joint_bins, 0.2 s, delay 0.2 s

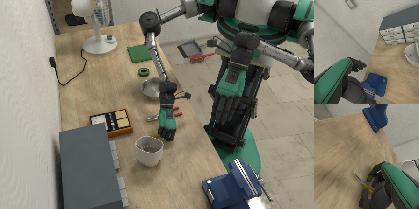R joints 73 47 -99 91 46 -34 16, 557 -168 -2, 23 -22 -95, 70 72 0, 11, tips 18 28 107, 18 65 108, 7 43 74, -10 41 66, -22 39 59. L joints 85 21 -59 82 49 -94 48, 594 60 327, 0 0 -100, -100 0 0, 96, tips 15 12 123, 21 -106 124, 4 -106 125, -13 -107 122, -28 -104 102. Torso joints 350. Camera 1282 211 1011, -62 -35 -70, -48 88 -2

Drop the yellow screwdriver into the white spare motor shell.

128 128 128 128 128 128 128 9 128 131 128 128 125 128 128 128 128 128 128 128 128 128 128 128 128 128 128 128 128 128 255 128 128 128 128 128 128 128 128 128 128 128 128 128 128 128 128
